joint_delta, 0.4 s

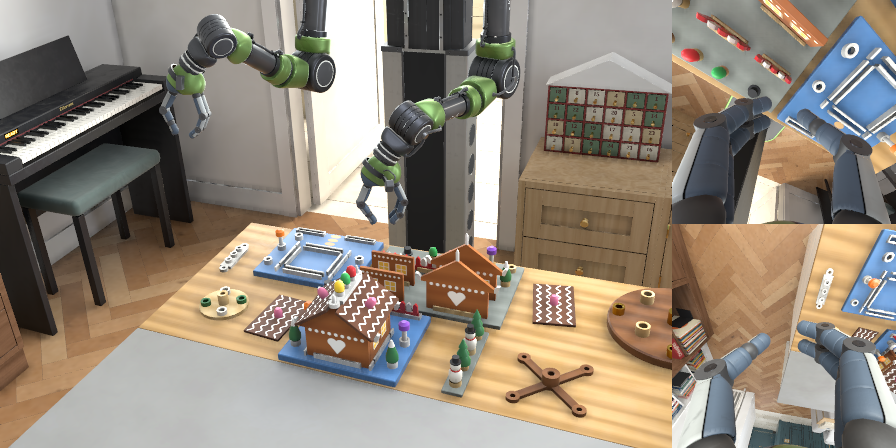R joints 15 5 120 -35 -90 -127, 500 -407 322, 19 -8 -98, -23 96 -13, 29, tips 0 -24 145, 12 23 146, -12 23 146. L joints -17 -8 102 28 -66 133, 432 60 127, -1 0 -100, 50 -87 -1, 28, tips 0 23 146, 12 -22 146, -12 -22 147. Torso joints 775. Base. Camera 1863 635 951, -79 -39 -48, -41 91 -7

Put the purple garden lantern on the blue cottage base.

R500500499499500500501t500500500i500500500m500500500 L702450544574397317500t500500500i500500500m500500500 B500500500
